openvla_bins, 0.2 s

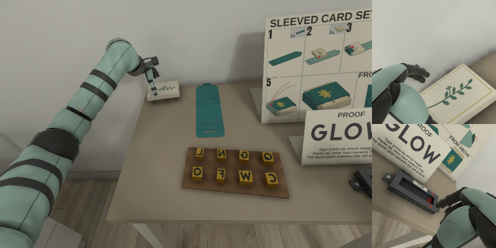R 459 154 264, 10 71 70, 36 -68 64, 60, tips 13 -10 103, 13 89 104, 5 36 63. L -110 -147 690, 36 65 67, 8 69 -71, 81, tips 12 23 97, 18 -100 98, 3 -101 99. Base. Head 22 30. Camera 439, -10 -70 -70

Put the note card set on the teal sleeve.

128 128 128 128 128 128 193 128 128 128 128 128 128 128 128 128 135 124 138 128 129 129 255 128 127 129 128 130 130 128 129 129 128 128 128 128 128
